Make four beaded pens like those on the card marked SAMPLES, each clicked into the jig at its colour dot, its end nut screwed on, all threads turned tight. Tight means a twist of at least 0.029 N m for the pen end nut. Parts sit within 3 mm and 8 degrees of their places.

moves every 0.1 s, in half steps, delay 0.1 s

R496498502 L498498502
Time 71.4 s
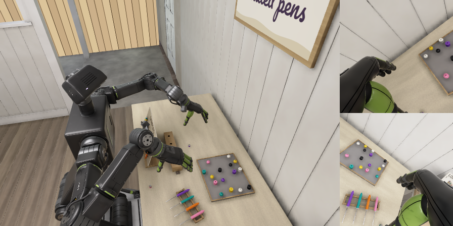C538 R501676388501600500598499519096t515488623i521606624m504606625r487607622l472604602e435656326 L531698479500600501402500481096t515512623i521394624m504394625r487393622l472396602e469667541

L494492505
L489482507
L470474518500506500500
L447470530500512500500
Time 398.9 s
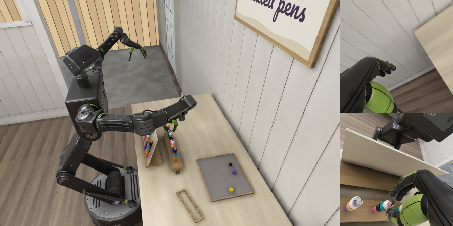C538 R496718490500600501401500513022t516528624i524565625m506565625r490540565l478540557e470661439 L436671636500600500404500471096t515512623i521394624m504394625r487393622l472396602e357671647

R500498498498392498500l501500501e503456564
R500498496498390498500e496450551
R500498496498390498500
R498498496498392498500l500499501
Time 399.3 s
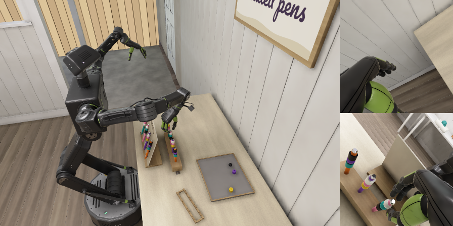C538 R496718490501600501423501437022t516528624i524565625m506565625r490540566l479540559e470653451 L436671636500600500404500471096t515512623i521394624m504394625r487393622l472396602e357671647

R498498496498394500500e490470497
R498498496500394500500
R498498498500392500500
R496498498500392500500
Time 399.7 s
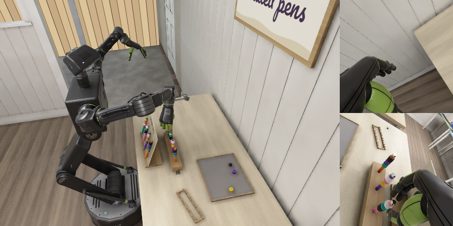C538 R496718490501600500493500400022t516528624i524565625m506565625r490540566l479539559e468646450 L436671635500600500404500471096t515512623i521394624m504394625r487393622l472396602e357671647

R498496498500394500500
R498498496500394500500
R498498496500392500500
R498498496500392500500
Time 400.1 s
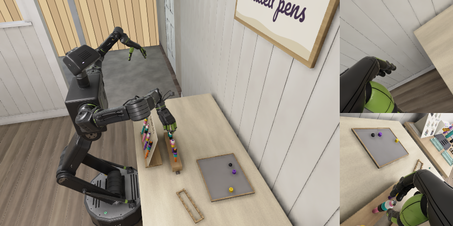C538 R496718490501600501567500426022t516528624i524565625m506565625r490540566l479539560e464644438 L436671636500600500404500471096t515512623i521394624m504394625r487393622l472396602e357671647

R498498496500394500500
R498498496500394500500
R500498496500396500500
R499498494502404500500e447528425
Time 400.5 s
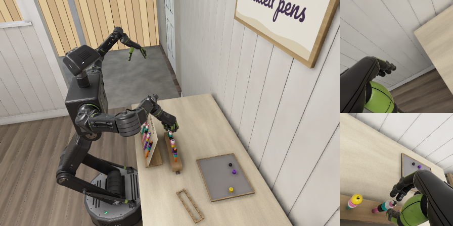C538 R496718489501600500600499507022t516528624i524565625m506565625r490540566l479539560e452650413 L436671635500600500404500471096t515512623i521394624m504394625r487393622l472396602e357671647

R499500494502414500500
R502500496502422502500
R502500498500428502500
R504498498502432500500e492526485
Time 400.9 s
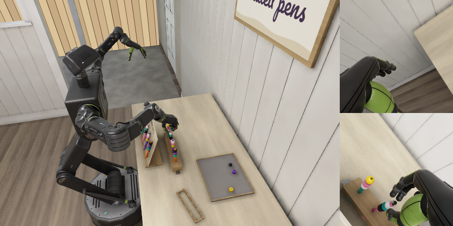C538 R495718489501600500580499560022t516528624i524565625m506565625r490540566l479539560e446653405 L436671635500600500404500471096t515512623i521394624m504394625r487393622l472396602e357671647

R502496498502452500500
R502498498502480500500
R500498498
hold
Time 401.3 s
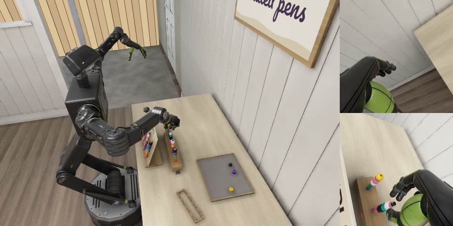C538 R496717489501600501555499583022t516528624i524565625m506565625r490540566l479539560e446656404 L436671635500600500404500471096t515512623i521394624m504394625r487393622l472396602e357671647

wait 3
R498500498
hold
hold
R498498496t499501500i500498500m500499500
Rt499504500i500496500m500496500
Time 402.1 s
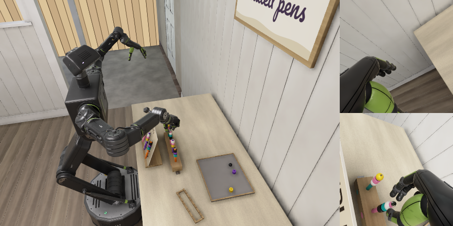C538 R496718489501600501555499583022t516528624i524565625m506565625r490540566l479539560e446657403 L436671635500600500404500471096t515512623i521394624m504394625r487393622l472396602e357671647

Ri500496500
R498500498500504500500t500504500i500496500m500496500
R498502498500528500500t500503500i500495500m500496500
R498502498498556500500t500503500m500496500e505494506
